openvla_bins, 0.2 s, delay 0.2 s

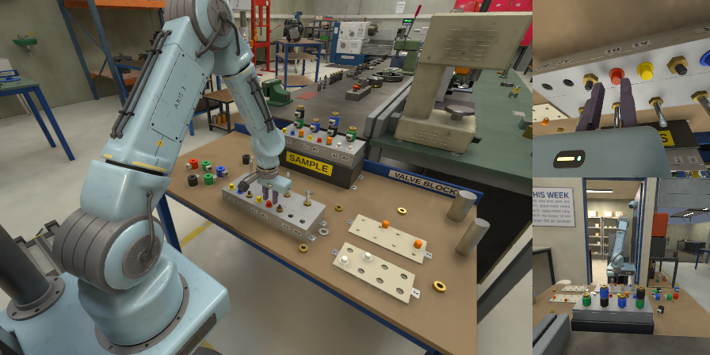R 3 63 783, 0 83 55, -81 -33 49, 25. Base. Camera 572, 0 -84 -55

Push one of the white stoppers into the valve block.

158 144 105 128 128 128 87 128 128 128
